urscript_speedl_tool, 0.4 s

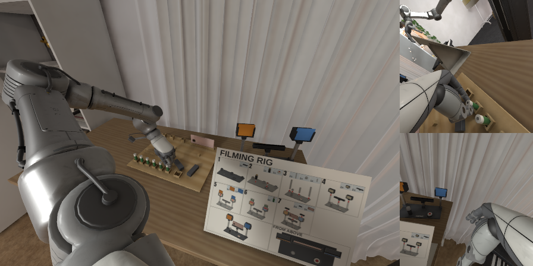R 532 266 206, -26 95 13, 56 4 83, 104, tips 9 -10 133, 25 112 135, 7 113 135, -11 113 131. L -157 528 530, 7 99 9, -79 0 61, 1, tips 17 -39 134, 17 -63 135, 7 -47 71, -11 -44 63. Base. Head 46 33. Camera 586, 0 55 84, 100 0 0

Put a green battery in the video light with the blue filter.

speedl(in_tool([0.000, 0.000, 0.000, 0.00, 0.00, 0.00]), a=5) # right
rq_move(0) # right
set_thumb([0.000, 0.000, 0.000]) # right
set_index([0.000, 0.000, 0.000]) # right
set_middle([0.000, 0.000, 0.000]) # right
set_ring([0.000, 0.000, 0.000]) # right
speedl(in_tool([-0.003, -0.001, -0.032, 0.00, 0.00, 0.00]), a=5) # left
rq_move(255) # left
set_thumb([0.000, -0.003, -0.002]) # left
set_index([0.002, 0.003, -0.002]) # left
set_middle([0.000, -0.003, -0.009]) # left
set_ring([0.000, -0.006, -0.004]) # left
set_base([0.000, 0.000, 0.000])
set_head([0.00, 0.00])
